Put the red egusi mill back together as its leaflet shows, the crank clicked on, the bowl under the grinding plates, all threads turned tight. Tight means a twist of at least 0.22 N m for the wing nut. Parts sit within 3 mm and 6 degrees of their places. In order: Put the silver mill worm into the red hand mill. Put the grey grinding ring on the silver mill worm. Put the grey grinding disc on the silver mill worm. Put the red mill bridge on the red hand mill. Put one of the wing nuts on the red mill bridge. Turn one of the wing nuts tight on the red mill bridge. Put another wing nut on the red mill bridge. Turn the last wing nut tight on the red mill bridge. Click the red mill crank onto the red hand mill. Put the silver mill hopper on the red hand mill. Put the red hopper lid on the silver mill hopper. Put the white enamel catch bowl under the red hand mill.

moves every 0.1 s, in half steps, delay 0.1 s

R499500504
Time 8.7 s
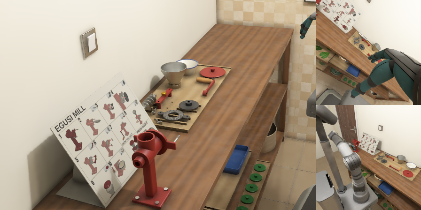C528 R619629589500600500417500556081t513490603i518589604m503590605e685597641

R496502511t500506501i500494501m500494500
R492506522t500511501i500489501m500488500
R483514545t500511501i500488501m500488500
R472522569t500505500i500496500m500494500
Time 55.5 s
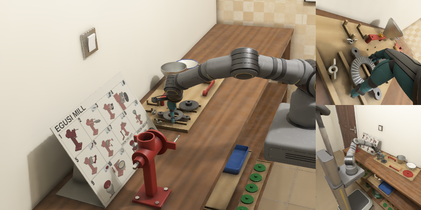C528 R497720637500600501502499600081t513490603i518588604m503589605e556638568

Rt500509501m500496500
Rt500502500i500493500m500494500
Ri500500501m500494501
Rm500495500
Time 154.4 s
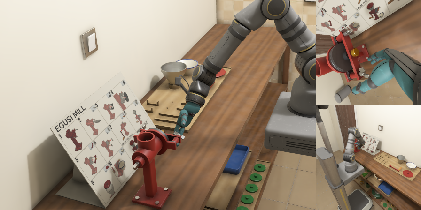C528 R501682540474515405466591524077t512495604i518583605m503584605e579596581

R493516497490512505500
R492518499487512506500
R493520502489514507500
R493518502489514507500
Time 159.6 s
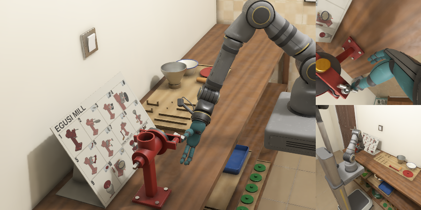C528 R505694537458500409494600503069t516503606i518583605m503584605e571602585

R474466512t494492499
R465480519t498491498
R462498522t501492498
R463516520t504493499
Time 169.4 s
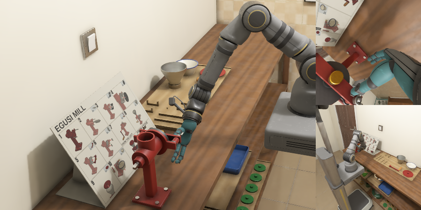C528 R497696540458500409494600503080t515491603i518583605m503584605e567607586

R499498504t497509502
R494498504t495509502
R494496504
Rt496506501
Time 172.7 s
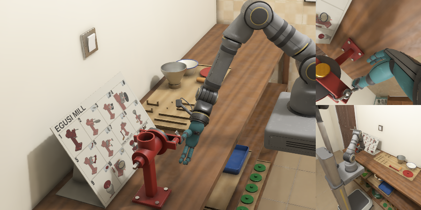C528 R503697538458500409495600503061t518505605i517577605m504579605e569605586

R502498539503496510500t494501500i500497500m500498500
R510498559504492512500t496512499i500491500m500496499
R515500574507486515500t499523497i500484499m500492499
R515502580511478521500t499497499i500502500m500499500
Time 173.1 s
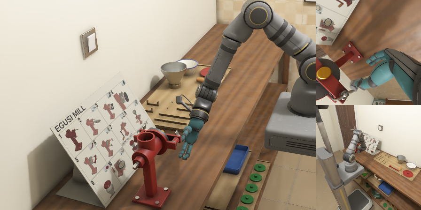C528 R504697546462500407488599505045t513514605i517568605m504574605e569605590

R511502583515468529500
R506502579519462535500
R503502576519456539500t500492500m500502500
R500504573521456540500
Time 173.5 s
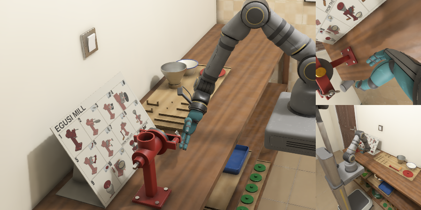C528 R506698560482505402468594510058t512504604i517575606m504575605e569607595

R499504570521454540500
R499502570523454541500
R501502571523454541500
R502502569522454543500
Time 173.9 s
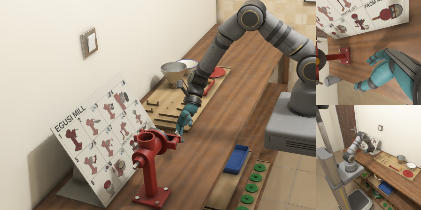C528 R507699571505515401445583510060t513503605i517575606m504575605e567609599

R502502569521456542500
R501500566521456542500
R500500568523456541500
R501500566523454541500
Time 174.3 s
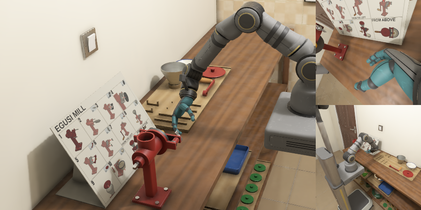C528 R508700584527534410422563501060t513503605i517575606m504575605e567613604

R503500567523454541500
R503500565521454540500e496514516
R505500566521456540500e499514515
R503500565523456541500
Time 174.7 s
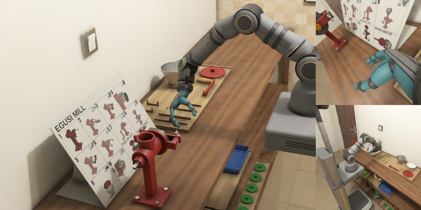C528 R508701595538552424412545486060t513503605i517575606m504575605e566615607

R505502566522456543500
R506500564522454543500
R506502564521454540500
R506502564523454541500
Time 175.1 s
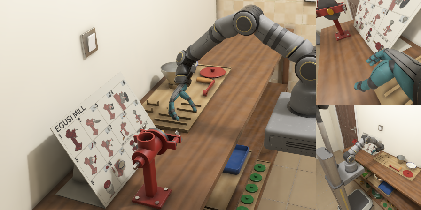C528 R509702608540574446410523464060t513503605i517575606m504575605e567618611

R507502567523454541500
R508502565523454541500
R510502566521456540500
R510502564521456540500
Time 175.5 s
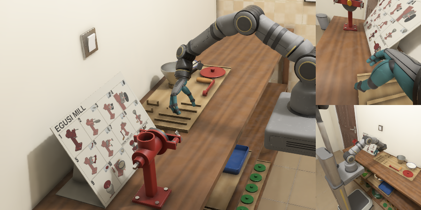C528 R510703621532589468419508442060t513503605i517575606m504575605e569619615

R510502566523456541500
R510502566523454541500
R510504566523454541500
R510504564521456540500
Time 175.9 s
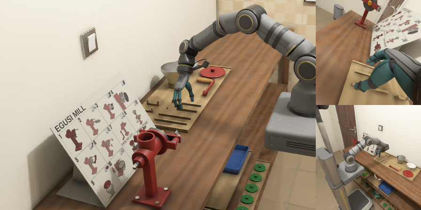C528 R511704633515598487438499422060t513503605i517575606m504575605e572620619

R510504559520460537500
R507504550518466532500
R506504536513474522500
R503502525510484514500
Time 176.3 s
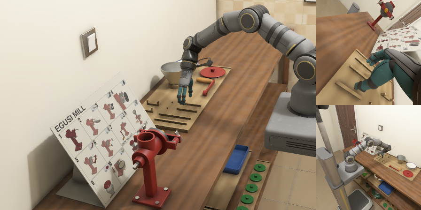C528 R512705642496600499457497410060t513503605i517575606m504575605e574621623

R501500513504492508500
hold
hold
hold
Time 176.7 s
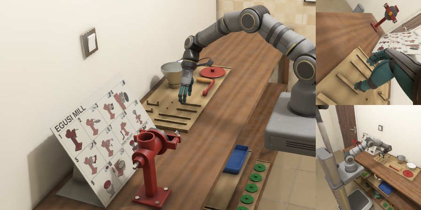C528 R512705644492600500460497408060t513503605i517575606m504575605e575621624

hold
hold
hold
R501500498
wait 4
B500496500
B500487500
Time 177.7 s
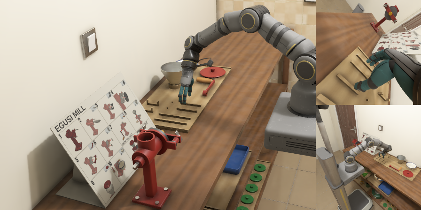C528 R512705644493600501460498408060t513503605i517575606m504575605e575621624

B500474500
B500461499
B500450499
B500442499
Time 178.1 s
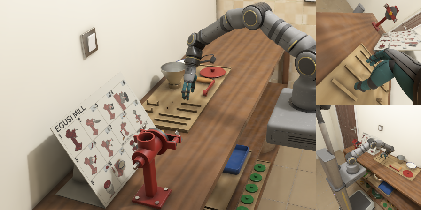C528 R517705654493600501460498409060t513503605i517575606m504575605e579621632

B500436499
B500432499
B500430499
B500431499
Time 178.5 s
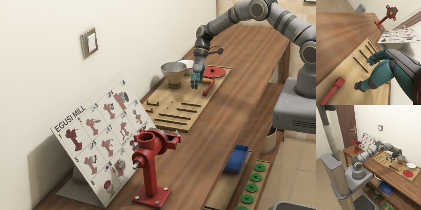C528 R530705682493600501459497409060t513503605i517575606m504575605e592621662

B500435499
B500441499
B500450499
B500460499
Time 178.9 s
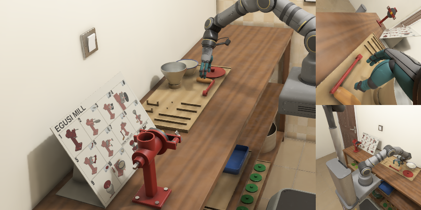C528 R539705702492600500459497409060t513503605i517575606m504575605e600621679

B500472499
B500485500
hold
hold
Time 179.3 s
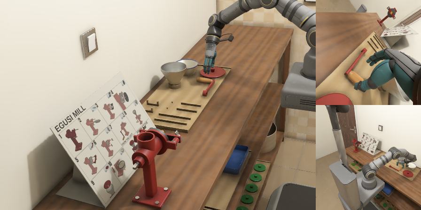C528 R543705712492600500459497409060t513503605i517575606m504575605e606621691

hold
hold
Rm500499500
R497508501t500505500i500496500m500495500
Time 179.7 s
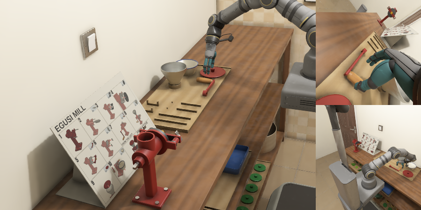C528 R543705711493600501459497409060t513503605i517575606m504575605e606621691

R496518505501500498500
R493534506m500495500
R493544508499500497500t500504500i500496500m500496500
R492552505499500497500t499500500i501500500m499500500
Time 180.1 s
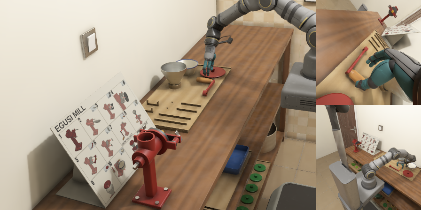C528 R542709712493600501459498409051t513507605i517572606m504570605e605623691

R492552505t500509500i500494500m500497500
R495544502t500501500i500498500m500499500
R497532501t501508500i500495500m500497500
R500520500t500499500i500500499m500499500
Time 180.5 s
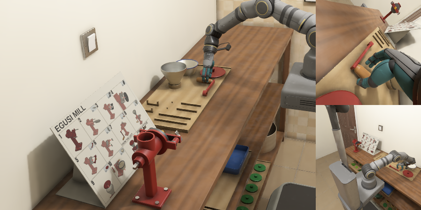C528 R541718713495600500459498409043t513512605i518567606m504568605e602632693

R499512502
R499506502i500501500
hold
hold
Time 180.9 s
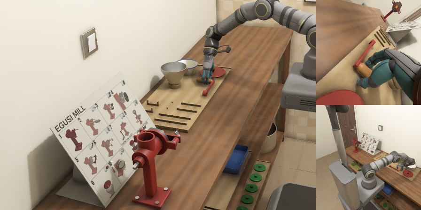C528 R541720713494600500459498409044t513511605i518567605m503567605e602633693

hold
Rt500503500i500497500m500497500
Rt500505500i500495500m500495500
Ri500495500m500495500
Rt500505500i500495500m500495500
Rt500505500i500495500m500495500
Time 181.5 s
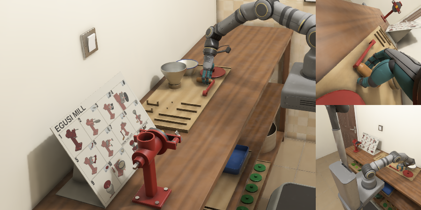C528 R541720713494600500459498409035t513515605i518563605m504563605e602633693

Rt500505500i500495500m500495500
Rt500505500i500495500m500495500
Rt500505500i500495500m500499500
Rt500505500i500494500m500501500
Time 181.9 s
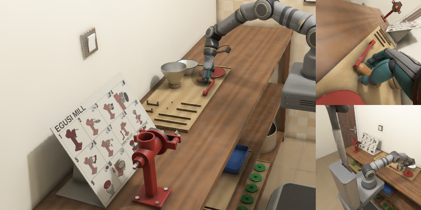C528 R541720713494600500459498409025t513521605i518557605m504558606e602633693

Rt500501500i500499500m500499500
Rt500508498i500495498m500496499
Rt501515495i500490496m500493498
Rt502519493i499487495m500493497
hold
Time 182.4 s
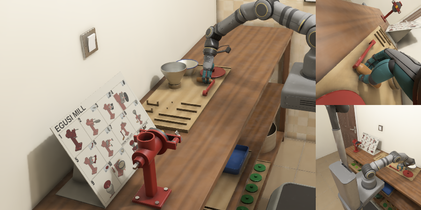C528 R541720713494600500459498409021t513523605i518556605m503557605e602633693

Rt501519494m500493498
hold
hold
hold
hold
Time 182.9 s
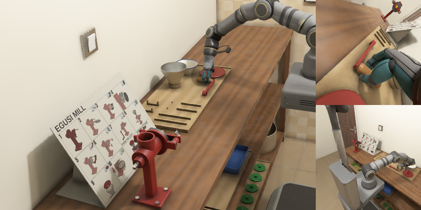C528 R541720713494600500459498409020t513523604i517555605m503556605e602633693

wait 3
R500498500
R500492500
R501484498
R500466494504498501500
R497450484507496503500
R496432466515490506500
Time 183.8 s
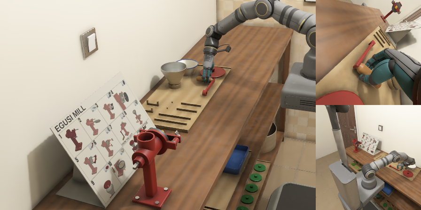C528 R541718712494600501459498409020t513523604i517555605m503556605e602631693

R494422448522484508500
R491416428533480510500
R487418414538476512500
R486422407542474514500
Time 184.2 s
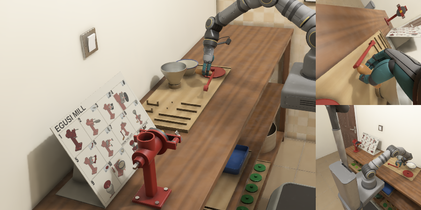C528 R539703703488598516468511406020t512523604i517555605m503556605e606611682

R488426406544472514500
R488426406544472514500
R488426406544472514500
R486426405541472515500
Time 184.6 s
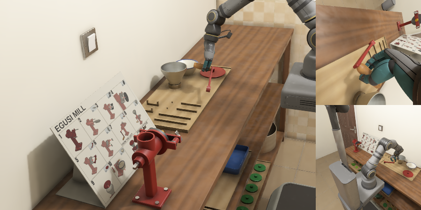C528 R537690687475589539481535408020t512523604i517555605m503557605e613597666

R486426405541472515500
R486426407542472514500
R488428408544472514500
R487428410544472514500
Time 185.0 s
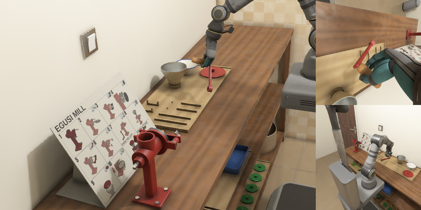C528 R534677671459573554492557418020t512524604i517555605m503557605e621590654

R487428410543472516500
R487428410543472516500
R487428410543472516500
R487428410544472514500
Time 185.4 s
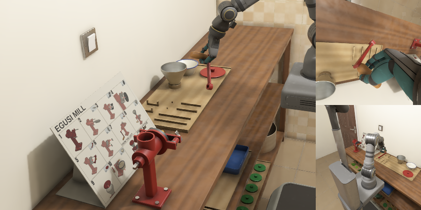C528 R531664655443553563499576435020t512524604i517556605m503557605e628587647

R486428412544474514500
R486430412543474516500
R486430413545472517500i500487497m501492497
R486430413545472517500
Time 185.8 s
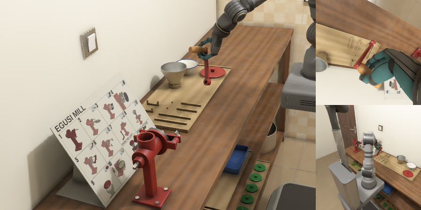C528 R528651639429530563500591458020t512524604i517556605m503557605e629587643

R486430413546472515500
R486430413543472516500
R487430416543472516500
R488434425539476515500
